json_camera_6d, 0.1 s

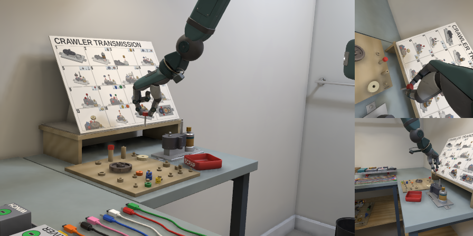R -94 -19 1234, -7 90 42, -97 -15 17, 5, tips 15 32 124, 16 59 125, 7 45 63. Base. Camera 336, 5 -98 -17
{"arm": {"position": [-0.094, -0.019, 1.234], "rotation": [-0.215, 0.399, -0.891, -0.974, -0.155, 0.166], "gripper": 0.005, "thumb": [0.015, 0.032, 0.124], "index": [0.016, 0.059, 0.125], "middle": [0.007, 0.045, 0.063]}, "base": [0.000, 0.000, 0.000]}

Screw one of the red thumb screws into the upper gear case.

{"arm": {"position": [-0.057, -0.017, 1.269], "rotation": [-0.285, 0.393, -0.874, -0.957, -0.167, 0.237], "gripper": 0.000, "thumb": [0.016, 0.043, 0.120], "index": [0.018, 0.048, 0.122], "middle": [0.007, 0.045, 0.063]}, "base": [0.000, 0.000, 0.000]}
